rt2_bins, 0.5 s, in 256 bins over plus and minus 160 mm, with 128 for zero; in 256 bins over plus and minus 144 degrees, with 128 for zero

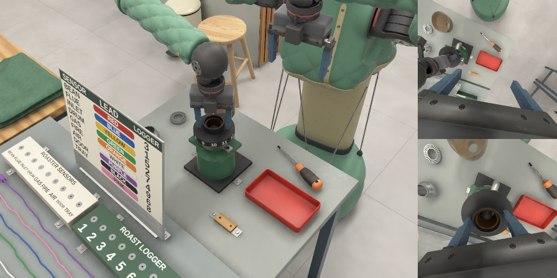R 683 -85 194, 0 0 -100, -45 89 0, 69. L 632 113 432, 0 0 -100, 0 100 0, 110. Camera 1343 394 989, -55 -42 -72, -56 83 -5

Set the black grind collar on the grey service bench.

0 128 128 128 128 128 75 96 128 128 128 128 128 128 0
